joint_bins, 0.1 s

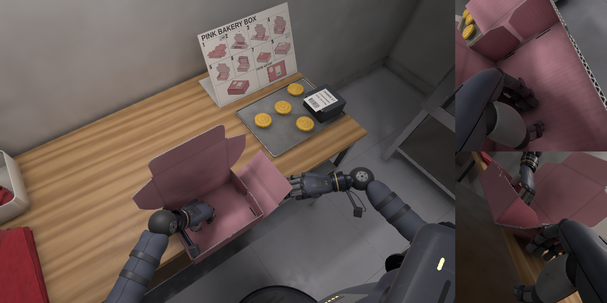R joints -20 34 10 108 101 -58 -83, 399 -239 831, 35 43 -83, 36 76 55, 49, tips 15 15 125, 21 78 126, 4 78 126, -13 79 121, -27 82 109. L joints 47 36 -67 96 75 -55 -32, 484 61 817, 1 -1 -100, -19 98 -1, 21, tips 16 -31 123, 21 -66 125, 4 -68 125, -12 -69 121, -27 -71 109. Torso joints 713. Base. Camera 189 154 1728, 45 -29 -84, -54 -84 0

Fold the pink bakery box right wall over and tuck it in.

131 135 125 142 117 130 151 131 128 128 128 128 128 128 128 128 128 128 128 128 128 128 128 128 128 128 128 128 128 128 73 128 128 128 128 128 128 128 128 128 128 128 128 128 128 128 128 128 128 128
